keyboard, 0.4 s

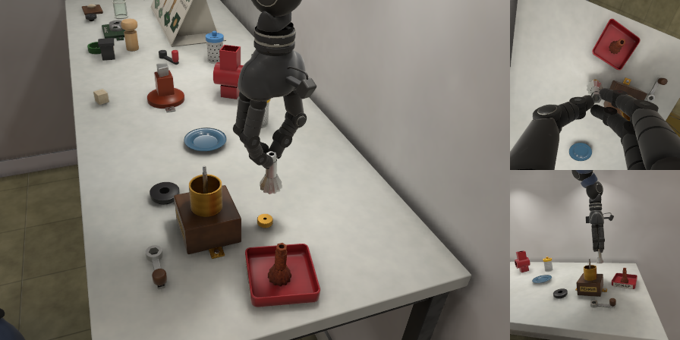R 32 446 661, 0 100 -2, -83 -1 -56, 0, tips 0 -13 176, 15 16 178, -15 3 175. Base. Camera 618, 1 59 80, 100 -2 0

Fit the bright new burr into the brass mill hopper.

> a67 r49 s5 k1 e10 j1
